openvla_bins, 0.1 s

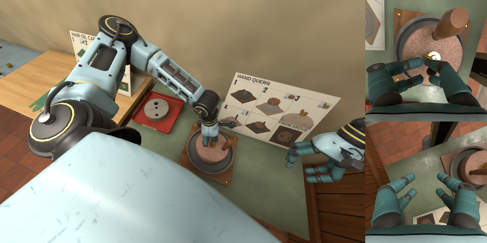R 358 140 374, -28 73 63, -75 -58 33, 41, tips 19 -29 131, 19 29 131, -19 29 131, -19 -28 131. L 136 76 553, 28 59 75, -26 80 -54, 0, tips 1 3 133, 19 -13 106, -19 -12 105, -19 13 106. Base. Head 37 60. Camera 645, 0 -50 -86

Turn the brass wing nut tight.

128 128 128 128 128 128 94 128 128 128 128 128 128 128 128 128 128 128 128 129 136 124 128 128 128 0 128 126 128 128 128 128 128 128 128 128 128 128 128 128 128 128 128
